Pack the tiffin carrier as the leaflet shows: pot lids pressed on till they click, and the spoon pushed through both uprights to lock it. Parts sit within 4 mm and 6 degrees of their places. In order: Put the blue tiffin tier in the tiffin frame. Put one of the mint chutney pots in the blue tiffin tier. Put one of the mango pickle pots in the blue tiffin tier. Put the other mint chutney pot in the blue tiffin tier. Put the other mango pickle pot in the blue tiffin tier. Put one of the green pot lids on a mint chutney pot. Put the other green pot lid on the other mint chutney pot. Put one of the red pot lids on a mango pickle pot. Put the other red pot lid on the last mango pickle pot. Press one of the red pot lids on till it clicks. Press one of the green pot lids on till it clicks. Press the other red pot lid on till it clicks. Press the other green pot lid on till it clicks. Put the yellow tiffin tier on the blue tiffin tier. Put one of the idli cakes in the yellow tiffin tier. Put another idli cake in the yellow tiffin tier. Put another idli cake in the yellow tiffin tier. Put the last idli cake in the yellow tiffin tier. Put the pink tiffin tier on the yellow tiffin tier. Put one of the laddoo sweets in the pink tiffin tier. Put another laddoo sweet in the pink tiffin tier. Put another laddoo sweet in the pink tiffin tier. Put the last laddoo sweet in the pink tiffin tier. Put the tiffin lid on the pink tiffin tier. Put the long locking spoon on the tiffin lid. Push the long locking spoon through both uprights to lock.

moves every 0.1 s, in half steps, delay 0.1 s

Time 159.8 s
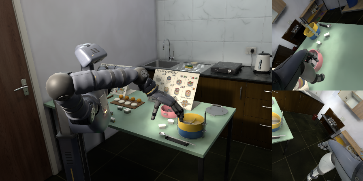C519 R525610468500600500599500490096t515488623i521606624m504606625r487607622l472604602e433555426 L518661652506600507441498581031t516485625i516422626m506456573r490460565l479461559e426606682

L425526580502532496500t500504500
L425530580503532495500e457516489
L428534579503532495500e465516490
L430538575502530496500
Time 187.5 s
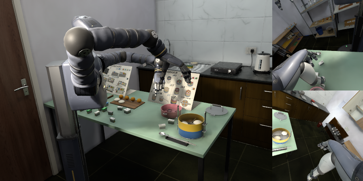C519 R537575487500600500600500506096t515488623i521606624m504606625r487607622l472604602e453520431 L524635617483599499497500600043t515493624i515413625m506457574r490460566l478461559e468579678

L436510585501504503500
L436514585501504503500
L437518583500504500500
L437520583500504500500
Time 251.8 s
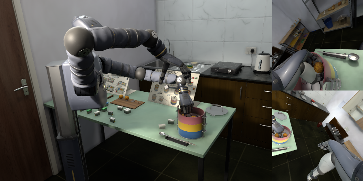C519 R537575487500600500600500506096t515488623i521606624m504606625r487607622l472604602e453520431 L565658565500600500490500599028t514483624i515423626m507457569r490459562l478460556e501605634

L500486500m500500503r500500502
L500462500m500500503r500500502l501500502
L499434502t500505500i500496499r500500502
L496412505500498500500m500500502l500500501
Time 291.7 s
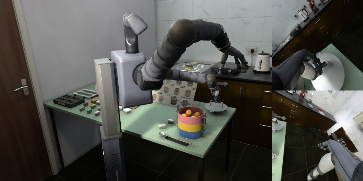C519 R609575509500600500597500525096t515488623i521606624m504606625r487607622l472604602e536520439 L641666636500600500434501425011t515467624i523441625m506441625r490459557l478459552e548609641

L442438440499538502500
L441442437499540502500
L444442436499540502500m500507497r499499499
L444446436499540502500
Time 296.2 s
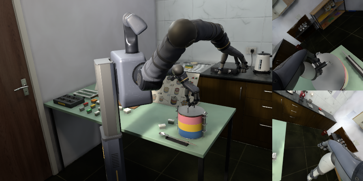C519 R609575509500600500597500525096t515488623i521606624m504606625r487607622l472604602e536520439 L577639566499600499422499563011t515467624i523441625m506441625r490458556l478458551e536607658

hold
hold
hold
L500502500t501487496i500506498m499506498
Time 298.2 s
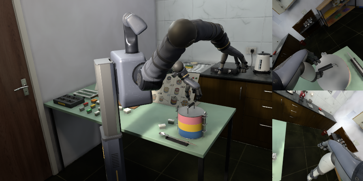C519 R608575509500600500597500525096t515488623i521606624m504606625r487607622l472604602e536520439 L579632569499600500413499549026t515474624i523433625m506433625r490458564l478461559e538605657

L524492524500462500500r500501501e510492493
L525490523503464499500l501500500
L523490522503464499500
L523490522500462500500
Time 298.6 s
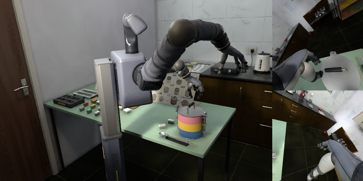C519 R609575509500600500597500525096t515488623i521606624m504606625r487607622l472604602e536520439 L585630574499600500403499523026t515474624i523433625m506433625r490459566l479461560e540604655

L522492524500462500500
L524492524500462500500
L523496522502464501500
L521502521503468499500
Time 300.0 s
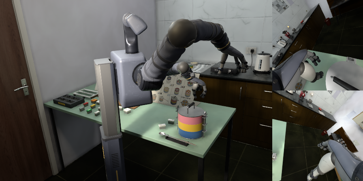C519 R609575509500600500597500525096t515488623i521606624m504606625r487607622l472604602e536520439 L592634581499600500402499481033t515479625i523425627m505439621r490460566l479461560e542606651

Lt500528497i493475496m500511462
Lm501504474
Lm501501489
Lm501501496
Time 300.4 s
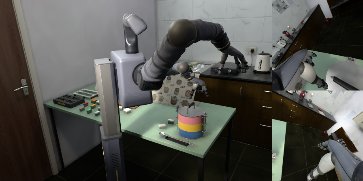C519 R609575509500600500597500525096t515488623i521606624m504606625r487607622l472604602e536520439 L592634581499600500402499481071t515511623i516395624m506456577r490460566l479461560e542607651

hold
B499500505
B497500519
R499500502 B494500537
L498500504 B492500549
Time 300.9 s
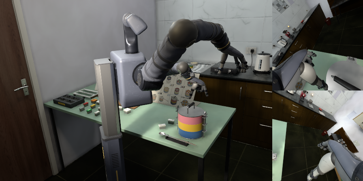C519 R609575511500600500596500527096t515488623i521606624m504606625r487607622l472604602e537520439 L591634583499600500402499479072t515512623i516394624m507456575r490460566l479461560e540607652

B493500547
R498498504 B495500532
B496500511
R503502493 L503500493 B490500494
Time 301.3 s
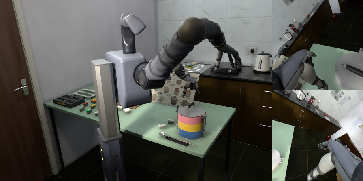C519 R609575527500600500592500538096t515488623i521606624m504606625r487607622l472604602e547519447 L583634596499600499405499468072t515512623i516394624m507456575r490460566l479461560e524607658

B479500485
L494496493 B466500482
B455500482
B447500476
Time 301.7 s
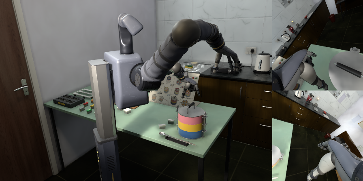C519 R602576517499600500594501534096t515488623i521606624m504606625r487607622l472604602e535520440 L580634587498600499404498472072t515512623i516394624m507456575r490460566l479461560e522607652

B441500471
R499500497 L501500498 B437501466
B435501463
B435501462
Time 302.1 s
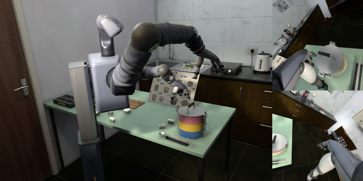C519 R574575497500600500597500524096t515488623i521606624m504606625r487607622l472604602e501520427 L558634569499600499402499482072t515512623i516394624m507456575r490460566l479461560e509607639

B438501464
B443501465
R504500506 B450500470
B458500475
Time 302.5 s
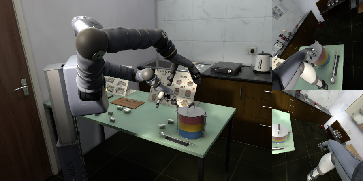C519 R541575477500600500599500513096t515488623i521606624m504606625r487607622l472604602e462520416 L534633550499600500400499493072t515512623i516394624m507456575r490460566l479461560e494607626

B469499479
B480499485
R507502503 L505502504
hold
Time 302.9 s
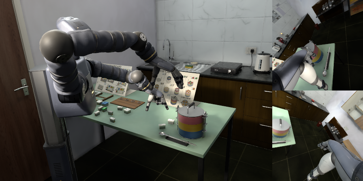C519 R524575469500600500600500508096t515488623i521606624m504606625r487607622l472604602e441520412 L521633542499600500400499499072t515512623i516394624m507456575r490460566l479461560e485607620

hold
hold
hold
hold
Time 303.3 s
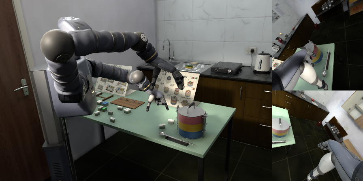C519 R526576469500600500600500507096t515488623i521606624m504606625r487607622l472604602e441520412 L522634542499600500400499499072t515512623i516394624m507456575r490460566l479461560e485607620

hold
hold
hold
L506518505500490500500t500487502i499508502 B500500500
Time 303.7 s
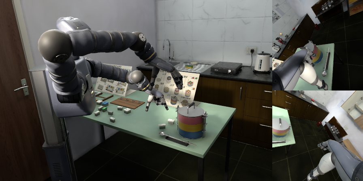C519 R524575468500600500600500507096t515488623i521606624m504606625r487607622l472604602e440520412 L522634542499600500400499499072t515512623i516394624m507456575r490460566l479461560e485607620

L514536509500480500500t500484500i499511502
L520554514500472500500t500486497i499512501
L526566516500466500500t500490492i500511495
L527572517500462500500t501488484i500510490
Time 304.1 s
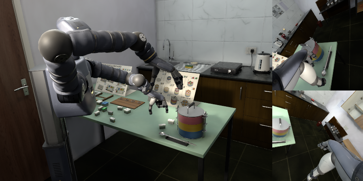C519 R524575468500600500600500507096t515488623i521606624m504606625r487607622l472604602e440520412 L525640544499600500401499487050t515496623i515406626m507456575r490460566l479461560e484610618

L527572517501460498500t501490486i501512483
L529572518501460498500t501489491i501510487e493528477
L527572517501462498500t501490497i502510493e495524473
L529572518500462500500t501489499i501510499
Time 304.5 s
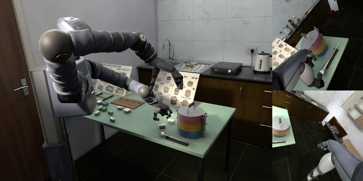C519 R525575468500600500600500507096t515488623i521606624m504606625r487607622l472604602e440520412 L531656548499600499409499459028t516482607i516423609m507456575r490460566l479461560e482617614

L527572517500462500500t500498500i500501500m500500499
L527570517501462498500t500500499i501502499m500500498r500500499l500500499
L526564516501466498500t500501500i501505500m499500500r500500501l500501500
L521550512500472500500t500498500i500505500r500500501l500500501
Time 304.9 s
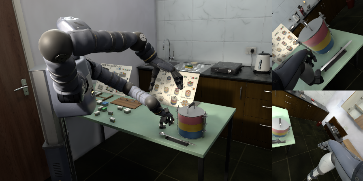C519 R525575468500600500600500507096t515488623i521606624m504606625r487607622l472604602e440520412 L537672552499600500424499435018t517475607i517429608m507456574r490460565l479461559e480624607

L514534509500480500500t500497500i500503500m500500501
L506518505501490498500t500497499i500503499m500500499r500500499l500500499
Lt500499500i500501500m501500500r500501500l500500499
Lt500499499i500503499r500500499
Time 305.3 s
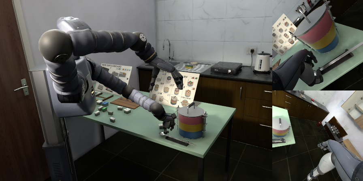C519 R525575468500600500600500507096t515488623i521606624m504606625r487607622l472604602e440520412 L540680554500600500435500424012t517472606i517435607m506456574r490460566l478461559e479627602

Lt501496499i501506498m500500497r500500498l501499498
L502500501t501500500i500499500m499500500r500500501l501500500
Lt500501501r500500501
Lm500500502
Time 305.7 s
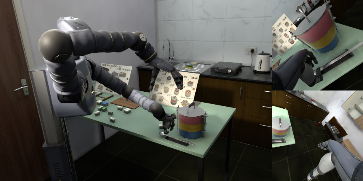C519 R525575468500600500600500507096t515488623i521606624m504606625r487607622l472604602e440520412 L540680554500600500435500424008t518470605i518438606m506456572r490460565l479461558e479627602

hold
hold
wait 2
L500516500e501500498
L498532499e498504495
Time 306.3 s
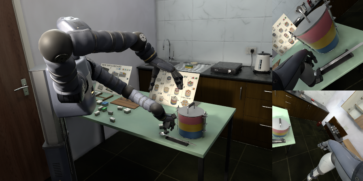C519 R525575468500600500600500507096t515488623i521606624m504606625r487607622l472604602e440520412 L540680554500600500435500424012t517472606i518434607m506456574r490460566l479461559e479627602

L498534499
L499530502
L500516500
hold
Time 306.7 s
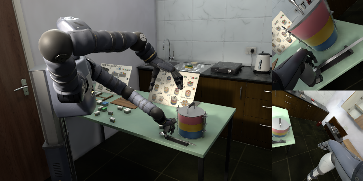C519 R525575468500600500600500507096t515488623i521606624m504606625r487607622l472604602e440520412 L540687554500600500435500424012t517472606i518434607m506456574r490460566l479461559e478628601

hold
L500500500t500496500i500504500
Lt500495500
Li500505500
Li500505500
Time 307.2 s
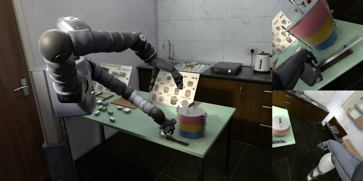C519 R525575468500600500600500507096t515488623i521606624m504606625r487607622l472604602e440520412 L540687553500600500435500424007t517469606i518437608m506456574r490460566l479461559e478628600

Lt500499500i500505500
Lt500498500i500505500
Lt500497500i500505500
Lt500497500i500505500
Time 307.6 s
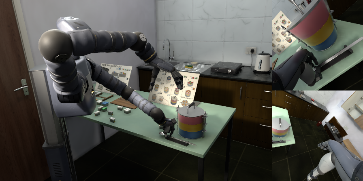C519 R525575468500600500600500507096t515488623i521606624m504606625r487607622l472604602e440520412 L540687553500600500435500424002t517466606i518442608m506456574r490460566l479461559e478628600

Lt500497500i500505500
Lt500501499i500502499
Lt501498497i501504497m500500498r500500498l500499498
Li501503497m500500497r500500497l500500497
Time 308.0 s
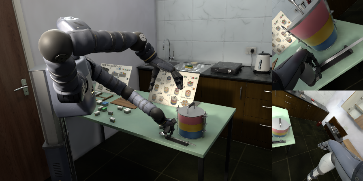C519 R525575468500600500600500507096t515488623i521606624m504606625r487607622l472604602e440520412 L540687553500600500435500424000t517465607i519446609m506457574r490460566l479461559e478628600

Lt501495498i501504498m500500497r500500497
Lm500500497r500500497l501500498
Lm500500497r500500497l501499498
Lt500496498m500500497r500500497l500499498
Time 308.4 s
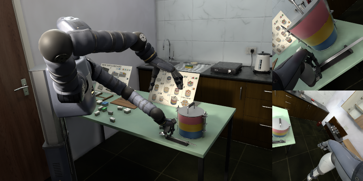C519 R525575468500600500600500507096t515488623i521606624m504606625r487607622l472604602e440520412 L540687553500600500435500424000t518465606i519446608m506456570r490460562l479461556e478628600

hold
L500496500m500500497r500499498l500499498
L499474502
L499446502
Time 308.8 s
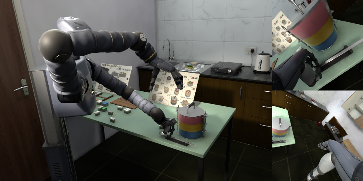C519 R525575468500600500600500507096t515488623i521606624m504606625r487607622l472604602e440520412 L540687553500600500435500424000t518465606i519446608m506456566r490459559l478459553e478628600

L500420504500506500500
L500406509500514500500e519464535
L501414516502526501500m500499500r500499499
L501432521501534503500
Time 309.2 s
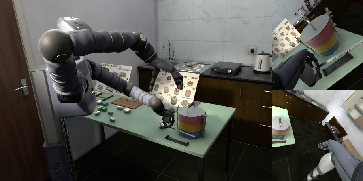C519 R525575468500600500600500507096t515488623i521606624m504606625r487607622l472604602e440520412 L540669555500600500430500429000t518465606i519446608m506456565r490459558l479459553e481623605

L501446522499536502500
L501452521500538500500
L500458520500538500500
L501458521499538502500
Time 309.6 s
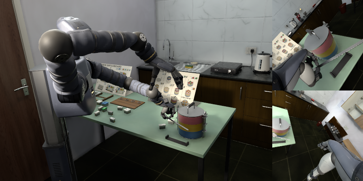C519 R525575469500600500600500507096t515488623i521606624m504606625r487607622l472604602e440520412 L540658559500600500413500451000t517465606i519446608m506455565r490458558l479459553e481617617

L501458522499536502500e490464555
L501456522498536499500
L501456522498538499500
L501456521499538502500
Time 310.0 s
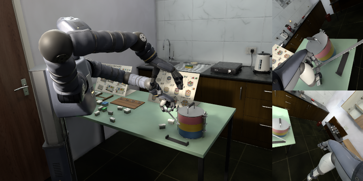C519 R525575468500600500600500507096t515488623i521606624m504606625r487607622l472604602e440520412 L541649564500600500403500477000t517465606i519446608m506455565r490458558l479459553e479610628

L501456521499536502500
L501456521498536499500
L501458522500538500500
L501456522500538500500
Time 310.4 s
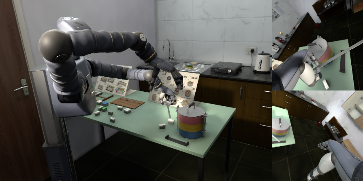C519 R525575468500600500600500507096t515488623i521606624m504606625r487607622l472604602e440520412 L541639568499600500400499504000t517465606i519446608m506455565r490458558l479459553e475603637

L501456521499538502500
L501456521497538501500
L501458521498536499500
L500462520500532500500
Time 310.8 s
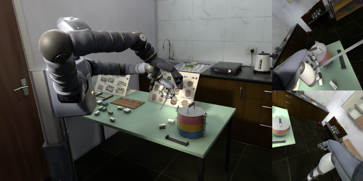C519 R525575468500600500600500507096t515488623i521606624m504606625r487607622l472604602e440520412 L541630573499600500405499532000t517465606i519446608m506455565r490458558l479459553e471597644

L500470515500526500500
L501478512500518500500
L502488505500510500500
hold
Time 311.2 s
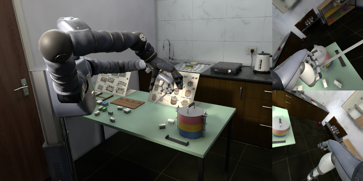C519 R525575469500600500600500507096t515488623i521606624m504606625r487607622l472604602e440520412 L541624576499600500412499548000t517465606i519446608m506455565r490458558l479459553e469594647

hold
L498500499
hold
B502500497
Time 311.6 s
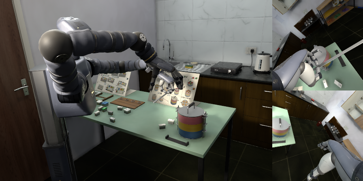C519 R525575468500600500600500507096t515488623i521606624m504606625r487607622l472604602e440520412 L541624576499600500413499549000t517465606i519446608m506455565r490458558l479459553e469593647

B506500489
B513500477
R504502497 L504502497e502492501 B521499464
L506502496 B528499452
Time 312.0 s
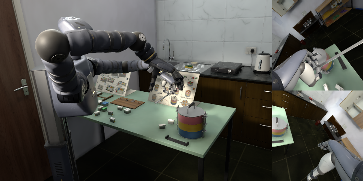C519 R525575464500600500600500503096t515488623i521606624m504606625r487607622l472604602e439520411 L546624570499600500415499552000t517465606i519446608m506455565r490458558l479459553e475593645

L507502494 B533498444
R503502495 B538498436
B541497430
B543497426
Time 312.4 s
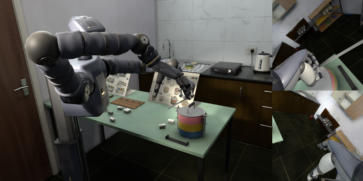C519 R527575442500600500599500485096t515488623i521606624m504606625r487607622l472604602e433520407 L567624543499600500425499567000t517465606i519446608m506455565r490458558l479459553e508593631

B545497423
B545497423
B544497424
B541497429
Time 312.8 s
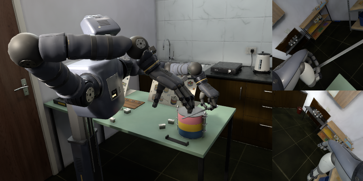C519 R523575415500600500593500462096t515488623i521606624m504606625r487607622l472604602e424520402 L586624504499600500443499582000t517465606i519446608m506455565r490458558l479459553e548592604

B538497436
B533498444
B528498453
R498498504 B522499463
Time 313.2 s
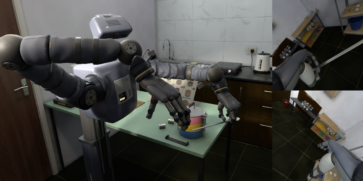C519 R516575394500600500584500446096t515488623i521606624m504606625r487607622l472604602e415520401 L594624470499600501459499591000t517465606i519446608m506455565r490458558l479459553e577592574

B515499475
R500498504 L497498505 B507499488
L498496508 B504499501
B507500517
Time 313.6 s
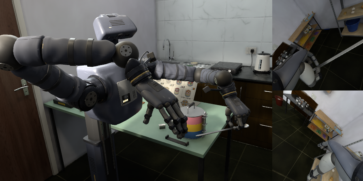C519 R513576388500600500581500441096t515488623i521606624m504606625r487607622l472604602e412520400 L596624459499600501465499594000t517465606i519446608m506455565r490458558l479459553e587592560

R500498504 B515500535
R509502500 L507504499 B522500551
L510506498t501496499i500504497 B527501563
L508504502 B529501570
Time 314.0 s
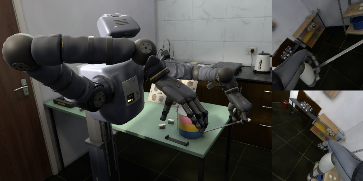C519 R531575391500600500586500449096t515488623i521606624m504606625r487607622l472604602e427520393 L606624470499600501455499589000t517465606i519446608m506455565r490458558l479459553e587592568

L502500505 B529502570
R497496507 B526501564
B521501553
B515501537
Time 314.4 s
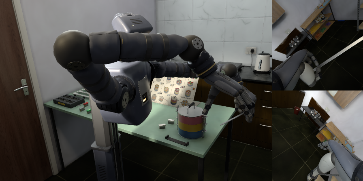C519 R564575401500600500594500467096t515488623i521606624m504606625r487607622l472604602e460519383 L622624493499600500439499579000t518466608i519446607m506455565r490458558l479459553e584592585

R494500495 L495498496 B508500519
hold
L494496495
hold
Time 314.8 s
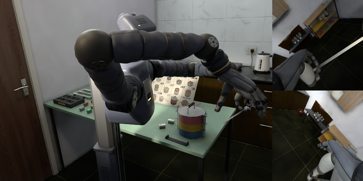C519 R572575404500600500596500472096t515488623i521606624m504606625r487607622l472604602e473520381 L625624499499600500435499576000t518466608i519446607m506455565r490458558l479459553e582592591

hold
hold
hold
hold
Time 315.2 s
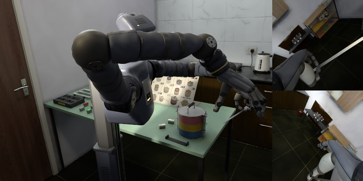C519 R571575404500600500596500471096t515488623i521606624m504606625r487607622l472604602e472520381 L625624498499600500435499576000t518466608i519446607m506455565r490458558l479459553e582593590

hold
hold
L502506505500508500500t501495497i501503500
L506514511500518500500
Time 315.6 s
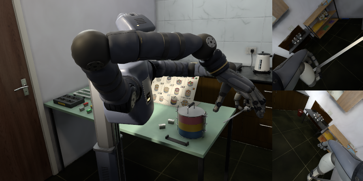C519 R571575404500600500596500471096t515488623i521606624m504606625r487607622l472604602e472520381 L624624498499600500436499577000t518466608i519446607m506455565r490458558l479459553e582592590

L506520516500528500500
L507522519500534500500
L506524520497536501500
L508524521499536502500
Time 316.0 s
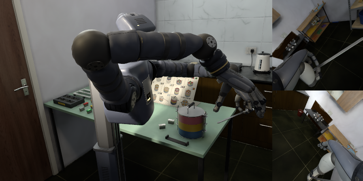C519 R571575404500600500596500471096t515488623i521606624m504606625r487607622l472604602e472520381 L626629502499600500457499590000t518465607i520446609m506455565r490458558l479459553e580594593

L508526521500536500500t500496498i500504497
L508526521500538500500
L507526523500538500500
L506524520500536500500
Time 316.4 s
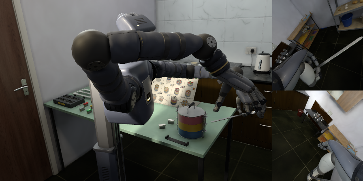C519 R571575404500600500596500471096t515488623i521606624m504606625r487607622l472604602e472520381 L627634506498600501480499598000t518465607i519446609m506455565r490458558l479459553e579596593

L506524520500536500500
L508526521500538500500
L508526521500538500500
L508526521500538500500
